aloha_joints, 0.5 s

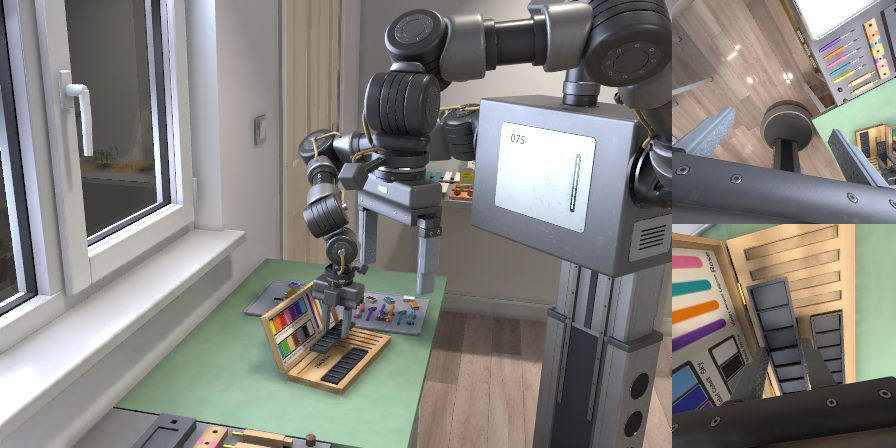R joints 65 63 -102 124 -68 -31 115, 327 -388 69, 3 -5 -100, -54 84 -6, 39. L joints 129 10 -128 75 -72 44 149, 599 178 457, 0 0 -100, 0 -100 0, 110. Torso joints 807. Base. Camera 1089 809 756, -51 -81 -29, -85 53 2
[2.245, 0.175, -2.238, 1.313, -1.249, 0.769, 2.607, 1.00, 1.130, 1.097, -1.774, 2.167, -1.189, -0.543, 2.002, 0.35, 0.807, 0.000, 0.000, 0.000]

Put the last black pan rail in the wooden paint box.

[2.246, 0.176, -2.236, 1.316, -1.248, 0.769, 2.608, 1.00, 1.126, 0.961, -1.749, 2.016, -1.197, -0.516, 2.023, 0.32, 0.807, 0.000, 0.000, 0.000]
